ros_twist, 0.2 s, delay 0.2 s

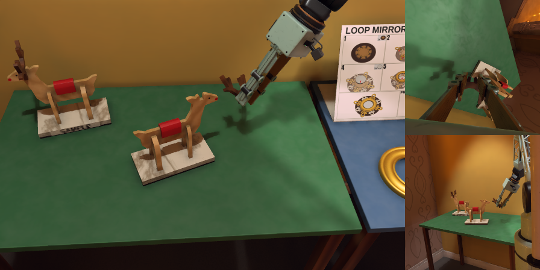R 527 -610 178, 51 12 -85, 64 61 47, 34. Camera 713 158 856, -5 -68 -73, -100 7 1

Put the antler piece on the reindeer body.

twist: {linear: {x: 0.045, y: 0.016, z: 0.053}, angular: {x: -0.35, y: -0.39, z: 0.46}}
gripper: {position: 0.025}
